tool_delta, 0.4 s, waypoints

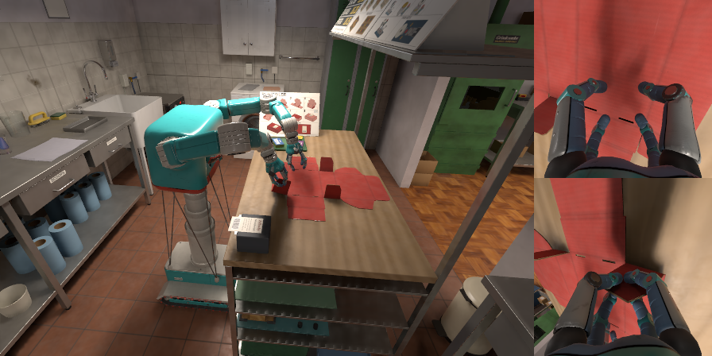R 86 620 976, 43 90 -3, -57 30 77, 7, tips 0 -10 122, 11 0 123, 0 10 122, -10 0 122. L 172 626 1148, 26 96 -15, -64 5 -77, 60, tips 0 36 123, 37 0 123, 0 -37 123, -35 0 123. Base. Camera 688, 1 52 85, 100 -3 0

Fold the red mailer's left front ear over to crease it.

R499501469500501500554t500472501i526500500m500527501r474500501 L444505465506529483501t500501500i499500499m500500500r499500500 B500500500
